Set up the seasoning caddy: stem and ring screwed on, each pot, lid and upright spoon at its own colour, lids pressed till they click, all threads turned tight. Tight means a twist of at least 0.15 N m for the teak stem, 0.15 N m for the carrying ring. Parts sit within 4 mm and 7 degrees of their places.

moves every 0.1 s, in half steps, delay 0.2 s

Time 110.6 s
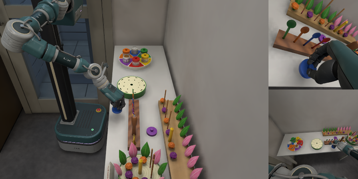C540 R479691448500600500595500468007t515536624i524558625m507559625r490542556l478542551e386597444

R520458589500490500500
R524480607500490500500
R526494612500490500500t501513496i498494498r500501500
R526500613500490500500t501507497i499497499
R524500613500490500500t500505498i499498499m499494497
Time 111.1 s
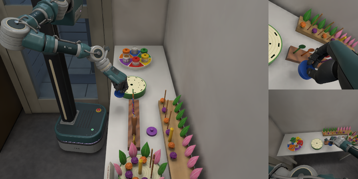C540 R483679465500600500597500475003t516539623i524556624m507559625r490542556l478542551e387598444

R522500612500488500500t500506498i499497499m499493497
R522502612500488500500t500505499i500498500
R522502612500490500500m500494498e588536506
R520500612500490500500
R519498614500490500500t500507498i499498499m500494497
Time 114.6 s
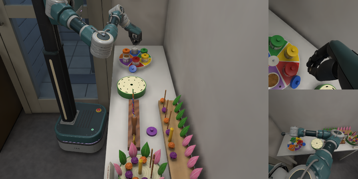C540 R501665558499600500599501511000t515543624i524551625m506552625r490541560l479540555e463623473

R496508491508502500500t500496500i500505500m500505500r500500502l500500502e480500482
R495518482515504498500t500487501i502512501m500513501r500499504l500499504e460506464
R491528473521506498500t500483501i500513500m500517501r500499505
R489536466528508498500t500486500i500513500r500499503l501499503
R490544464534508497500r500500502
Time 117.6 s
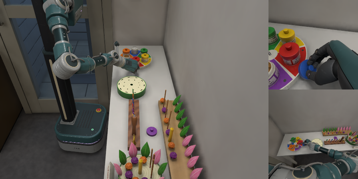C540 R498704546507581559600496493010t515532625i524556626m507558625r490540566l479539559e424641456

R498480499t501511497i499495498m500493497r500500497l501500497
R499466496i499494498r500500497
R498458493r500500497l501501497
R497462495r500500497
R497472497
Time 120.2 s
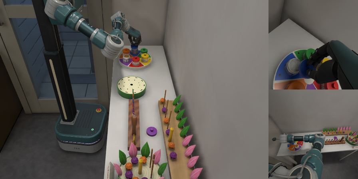C540 R501684593500600508600499509007t515535625i524557625m507557626r490543556l478542551e472641503

R498518506
hold
hold
hold
R499500502
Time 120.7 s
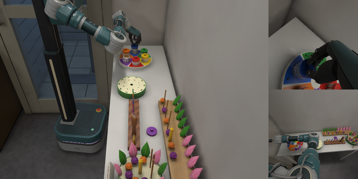C540 R501688600499600500599501511007t515535625i524557625m507557626r490543556l478542551e475642513

R499502502
R500504500
R500508500
R499510502
R499512504
R497510503
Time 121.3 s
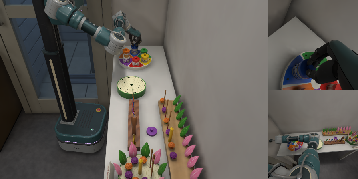C540 R501689599499600500599501511007t515535625i524557625m507557626r490543556l478542551e474642513

R498510501
R498510499
hold
R499502502
hold
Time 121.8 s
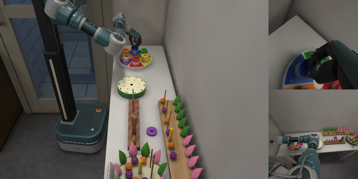C540 R501692599499600500599501511007t515535625i524557625m507557626r490543556l478542551e473644513

hold
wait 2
R498508501
R498514501e501500498
R498518501t501512496
R498522501t502514495
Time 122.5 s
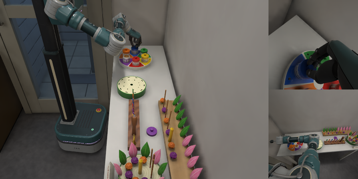C540 R501692600499600500599500511007t515535625i524557625m507557625r490543556l478542551e473644513

R498522499t502515495i499494498m499492497
Rt502516495
hold
hold
R498506499t501508498i499497499m500496499
R498494499t500499500i499500500m500499500
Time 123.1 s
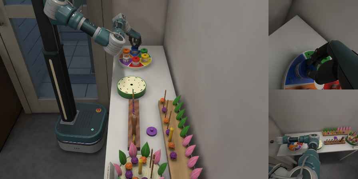C540 R501693600500600501599500511007t515535624i524557625m506557625r490543556l478542551e474643513

R498492499i500501500m500501500
Rt500499500i500502500m500502500
Rt500499500i500502500m500502500
Rt500498500i500503500m500503500
Rt500492500i500508500m500508500r500498504l500499503
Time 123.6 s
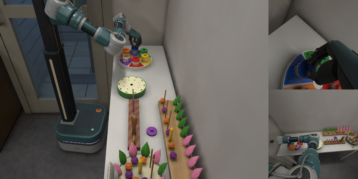C540 R501692599499600500599501511011t515533625i524559625m506559626r490543556l478542551e474643513

Ri500509500m500509500r500499503
Rr500498507l501498506
R499490498r500500504l500499503
R499474489r500500504
R502466465500506500500m500501499r500500502l500500502
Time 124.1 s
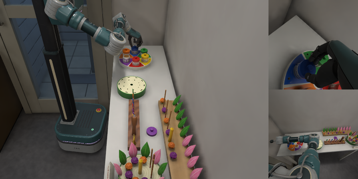C540 R501691599499600500599501511028t515525625i524568625m506569626r490541561l478540555e474643513

R506470435500514500500r500500502e495482446
R509482411500520500500e485484429
R511494397500522500500r500499501l501500502e473488419
R509502390500524500500r500499501e464492415
R509504388498524499500r500499501e461490418
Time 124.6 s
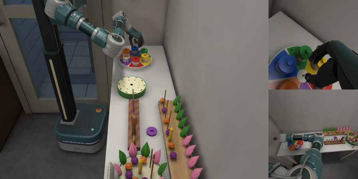C540 R504685581499600501600501498029t515525625i524569625m506570625r490541565l478540558e471639498

R511506391498524499500e457490423
R510506393500524500500e453486424
R511506391500524500500e450484427
R511504391498524499500e449480431
R511504391498524499500
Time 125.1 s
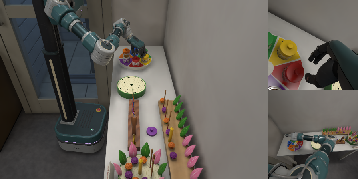C540 R507686551500600501597500476030t515525625i524569625m506570625r490540566l479540559e459636476

R510504393500524500500
R509506390499524502500
R509504390498524499500e447474452
R511504391498524499500e450472457
R511502391500524500500e452474463
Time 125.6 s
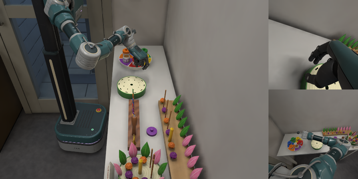C540 R511688521499600500589501455030t515525625i524569625m506570625r490540566l479540559e445630461

R511504391500524500500e454474466
R511504391498524499500
R511504391498524499500
R509504390500524500500
R509504390500524500500
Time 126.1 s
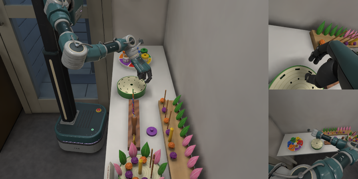C540 R514689494499600500579501438030t515525625i524569625m506570625r490540566l479540559e436625454

R511504391498524499500
R510502393498524499500
R508502392498524499500e488486492
R509502390498524499500e495486495
R511502391498524499500
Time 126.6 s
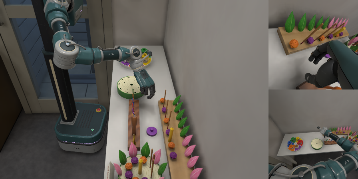C540 R518691461499600500561501421030t515525625i524569625m506570625r490540566l479540559e428621449

R511504391500524500500
R510506393501524498500
R508512400498522499500
R508522415498520499500
R504530441498514499500
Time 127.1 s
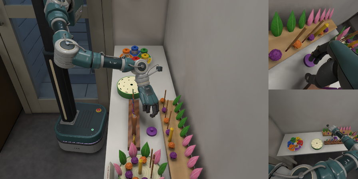C540 R522693432499600501543501409030t515525625i524569625m506570625r490540566l479540559e430621450

R501534467
R499526487
hold
hold
R497498503
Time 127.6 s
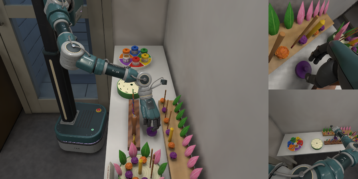C540 R523700423499600500537501407030t515525625i524569625m506570625r490540566l479540559e433625453

hold
R499506502t500506499i500495500m500496500
R502518499
R502526499t500506500i500495500m500496500
R500528500i500495500m500496500
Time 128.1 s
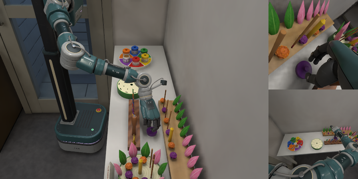C540 R523701423500600500537500407025t515527624i524567625m506568625r490540566l479540559e434625453

R497520503t500503500i500495500m500496500
Rt500504500i500495500m500496500
Rt500505500i500495500m500496500
Ri500495500m500496500
Rt500499500i500498500m500496500
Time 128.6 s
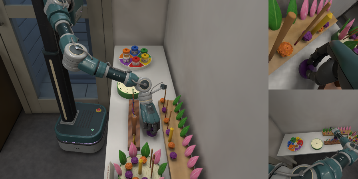C540 R523706422500600500537500407011t515534625i524559626m506561625r490540566l479540559e435628455

R499498502t500502499i499498499m500499500
Rt501509498i499496499m500498499r500500499l500500499
Rt502515496i499494498m500497498r500500497l500500497
R497490503t502517494i499493497m499495497e504492499
R498478501t501515495i498492497m499494497r500500497
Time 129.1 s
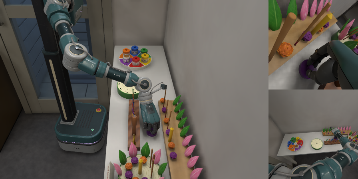C540 R523706422500600500537500407008t515535625i524557626m506559625r490540565l479540559e436628455

R498466501i498491497m499493497r500500497l501501498
R497462503l501501498
R499468504r500500497l501501498
R499484502l500500498
Rr500501497l500500498
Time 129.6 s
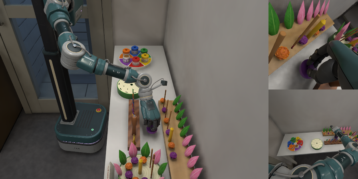C540 R523700422500600500537500407006t514537624i524556626m505559625r490540561l479540555e434625453

R498498501
Rl500501498
hold
Rt502514495r499501499
hold
R498496501
Rm500492497r500501499
hold
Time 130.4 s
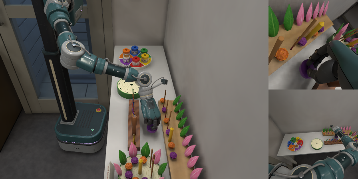C540 R523699422500600500537500407006t514537624i524556626m505559625r490542557l478542551e434624453

R497498503
R496496505
R496484515500498500500
R495472532500496500500
R496474559500492500500
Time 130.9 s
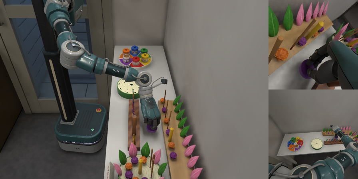C540 R523698423499600500537500407005t514537624i524555626m505559625r490542556l478542551e433623452

R492484585500486500500
R491490604500484500500
R491490610500482500500e495496496
R491490612500482500500e501494498
R491490612502482501500
